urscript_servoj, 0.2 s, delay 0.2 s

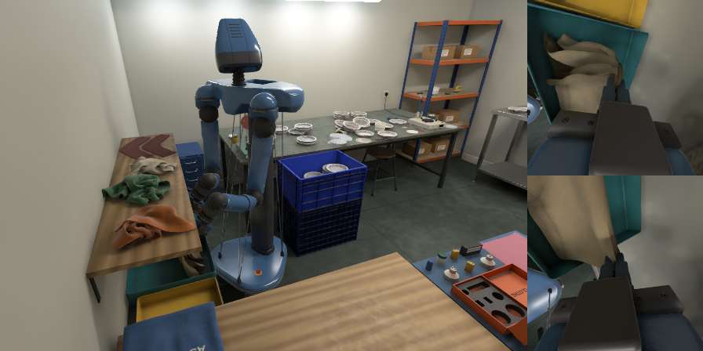R joints -49 22 96 -42 -102 -28, 521 67 901, 59 -31 -74, 66 -35 67, 8. L joints 14 14 108 26 -88 56, 613 243 900, 59 -31 -75, 66 -35 67, 7. Torso joints 610. Base. Camera 1111 1145 1676, -67 -61 -44, -67 75 -2
servoj([-0.8506, 0.3881, 1.6697, -0.7278, -1.7862, -0.4940]) # right
rq_move(233) # right
servoj([0.2366, 0.2467, 1.8808, 0.4581, -1.5422, 0.9738]) # left
rq_move(236) # left
set_torso([0.610])
set_base([0.000, 0.000, 0.0000])

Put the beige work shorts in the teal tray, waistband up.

servoj([-0.7749, 0.3962, 1.5961, -0.6851, -1.6967, -0.5004]) # right
rq_move(240) # right
servoj([0.1808, 0.3002, 1.7429, 0.4213, -1.4543, 0.9798]) # left
rq_move(244) # left
set_base([0.000, 0.000, 0.0001])
